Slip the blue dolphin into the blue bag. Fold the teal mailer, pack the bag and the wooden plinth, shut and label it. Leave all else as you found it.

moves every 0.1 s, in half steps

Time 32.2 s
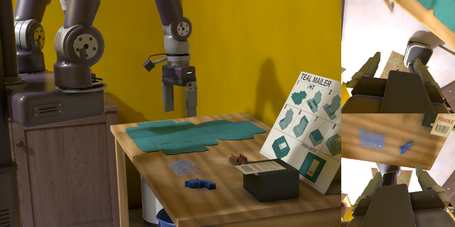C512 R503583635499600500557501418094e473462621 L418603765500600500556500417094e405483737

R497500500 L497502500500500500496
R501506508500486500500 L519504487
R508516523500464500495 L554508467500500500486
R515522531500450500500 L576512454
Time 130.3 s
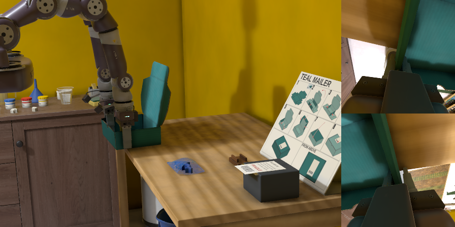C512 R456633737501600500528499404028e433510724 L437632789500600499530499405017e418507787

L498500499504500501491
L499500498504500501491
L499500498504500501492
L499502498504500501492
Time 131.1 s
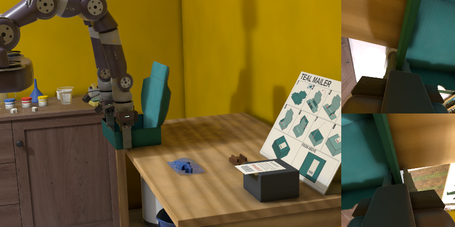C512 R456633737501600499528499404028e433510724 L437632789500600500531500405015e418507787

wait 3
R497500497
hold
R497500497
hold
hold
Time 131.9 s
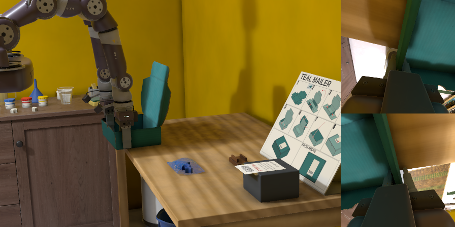C512 R456633737501600499528499404028e433509724 L437632789500600500531500405015e418506786

L497504497
L498506493502500501515
L498508493
L500508494502500501505
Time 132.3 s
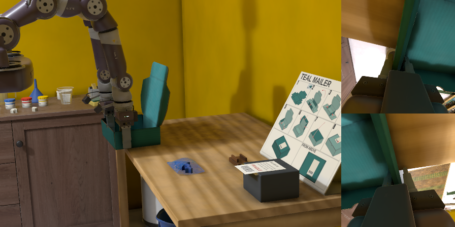C512 R456633737501600499528499404028e433509724 L437633788500600500531500405031e418507786

L500504494
L500500494502500501490
L498498499
L497496503502500499490
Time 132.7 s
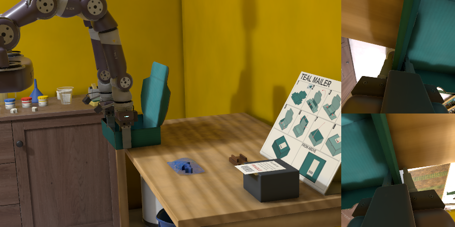C512 R456633737501600499528499404028e433509724 L437633788500600500531500405032e418508785

L496494505
L497492503500500500490
L496494501500500500490
L496498499502500501490
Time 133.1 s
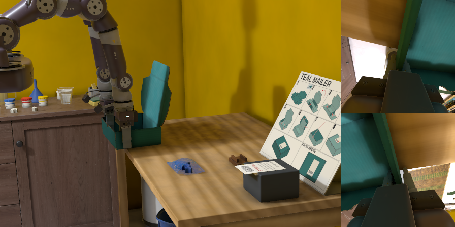C512 R456633737501600499528499404028e433509724 L437632789500600500531500405015e418506787

L499500498502500501492
L499502498502500501492
L497500497502500501493
L497500497500500500493
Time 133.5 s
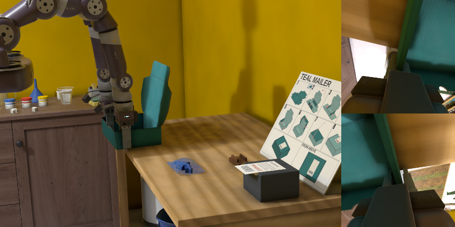C512 R456633737501600499528499404028e433509724 L437632789500600500531500405013e418507786

L497500497500500500493
hold
hold
hold
R499456498 L499502498
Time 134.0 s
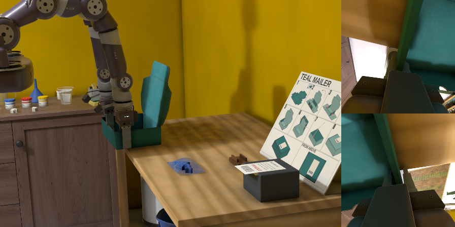C512 R456633737501600499528499404028e433509724 L437632789499600500531500405013e418507786

R498414499502500501500 L499506496
R498402506504500501500
R501414517507500504496
R509442548521500508500
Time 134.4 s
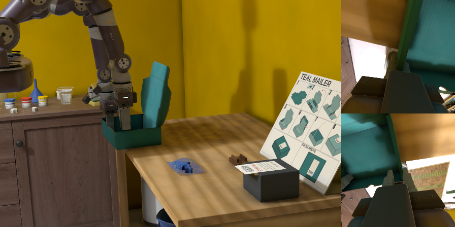C512 R456614739500600502528502404024e428493722 L437633788500600500531500405013e418507786

R514468579534498512491
R519480597540498514500
R518482601542498512493
R514484600542498512500
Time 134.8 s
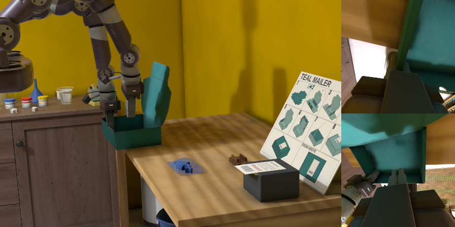C512 R460609759491596528527529408007e429495722 L437633789500600500530500405013e418507786

R513486600542498512493
R500498598536498511500
R486510596531498507500
R476518597527500506500
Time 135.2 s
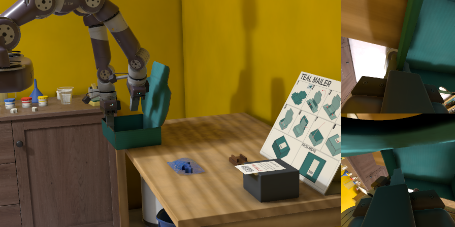C512 R461608780483585550525553419000e431505727 L437633788500600500530500405013e418507786

R472522594526500505500e505566547 Le501512511
R477530572518500503500
R482536549512500503500
R487532523
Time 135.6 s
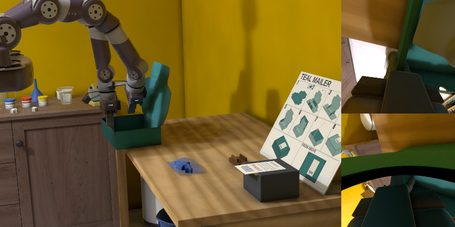C512 R457614797480578560523563426000e431515734 L437633789500600500530500405013e417507786

R492526506504500499500
R495524496
R495528494
R497528495
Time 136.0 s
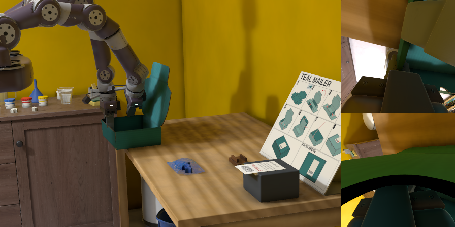C512 R456617798480576562524565428000e431519735 L437633789499600500531500405013e418508786

hold
R497526495
hold
hold
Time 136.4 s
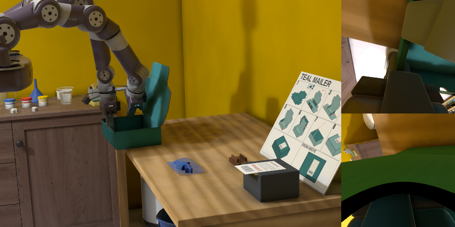C512 R456617798479575562523566428000e431520734 L437633789500600500531500405013e418508786

L501494498500500500509
hold
L501494498500500500509
L501496498502500499509
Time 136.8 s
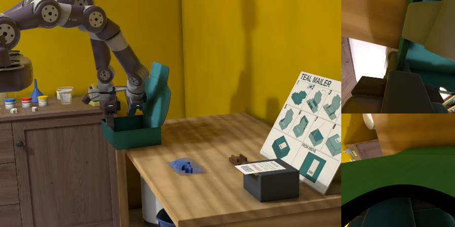C512 R456617798479576562523565428000e431520734 L437633788500600500531500405014e418508786

hold
hold
hold
R500486477495500496500 L499498498500502500490
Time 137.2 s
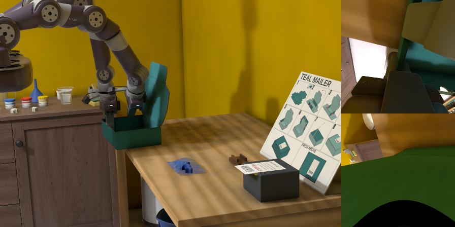C512 R456617798479576562523565428000e431520734 L437633789500600500531500405014e418508786

R507456454493498494500
R513450427491492487500
R514468402486486483500 L495498496
R517478392484482483500
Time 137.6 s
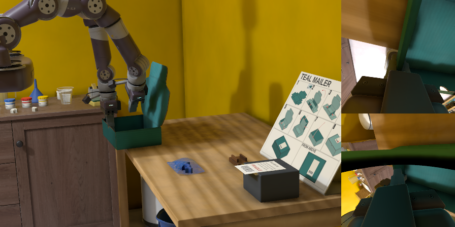C512 R460610784483581556532558425000e432507728 L437633789500600500530500405013e418507786

R518484391484478483500 L502498494
R516490390483470480500 L521492479
R514494389480460475510 L541486460
R512496389479450471500 L553488447500502500500
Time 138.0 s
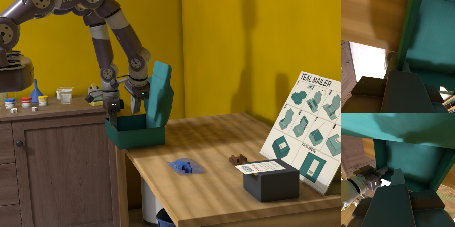C512 R464607761486590542556542429000e433499718 L441631785499600501530501405013e418507783

R510498388479446471518 L561494443501504498500
R504500388483444474500 L562498443499504498500
R495504390486442475536 L564500444499504498500
R486508392490440478500 L563500441499504498500
